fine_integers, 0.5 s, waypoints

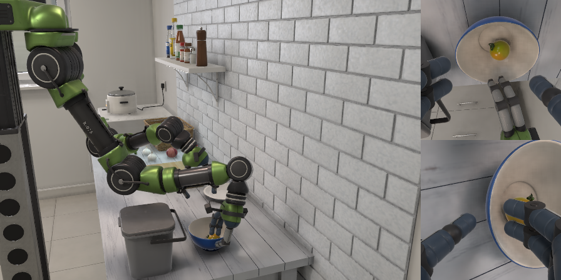R 497 -428 77, -25 40 -88, 12 92 38, 26, tips 0 -23 146, 12 20 147, -12 20 147. L 490 -283 170, 2 -39 -92, 98 -15 8, 74, tips 0 46 145, 12 -45 147, -12 -45 147. Camera 145 -1403 692, 31 91 -28, 95 -33 -1
49717,-42799,7747,-1003,-28097,-5885,2604,0,-2303,14562,1152,2026,14686,-1151,1997,14675,48960,-28343,16992,21466,18059,-3420,7427,0,4637,14531,1151,-4510,14658,-1151,-4491,14662

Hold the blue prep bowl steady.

46060,-47266,14041,-740,-29875,-5019,4770,0,-3303,14562,1151,3226,14686,-1152,3197,14675,48898,-28183,16963,21500,18083,-3433,7591,0,4726,14527,1151,-4616,14652,-1151,-4597,14656
